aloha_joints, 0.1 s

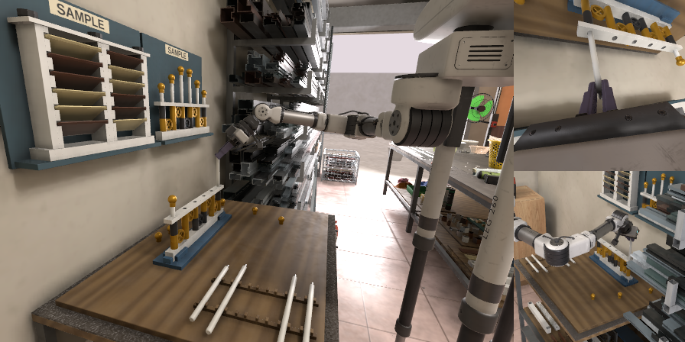R joints 80 84 -85 100 94 -52 -12, 825 -178 273, 62 35 -71, -49 87 0, 11. Torso joints 646. Base. Camera 448 700 447, 24 -94 -24, -96 -26 4
[1.388, 1.472, -1.476, 1.750, 1.634, -0.909, -0.201, 0.10, 0.646, 0.000, 0.000, 0.000]

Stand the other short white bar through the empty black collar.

[1.389, 1.462, -1.483, 1.750, 1.625, -0.904, -0.204, 0.00, 0.646, 0.000, 0.000, 0.000]
